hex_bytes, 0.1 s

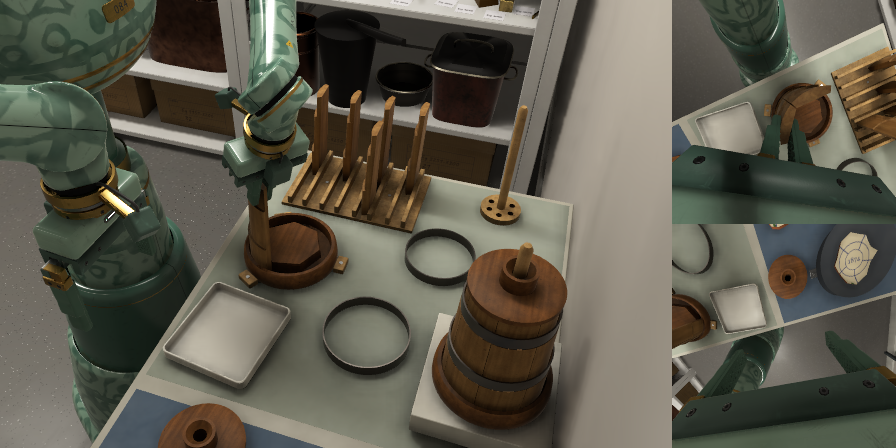R -250 543 482, -1 100 0, -38 0 -93, 110. L -117 635 735, -19 96 21, 83 4 56, 11. Base. Camera 796, 0 69 72, 100 0 0

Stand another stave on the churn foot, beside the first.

800800800800800800000800800800800800800A73800800800
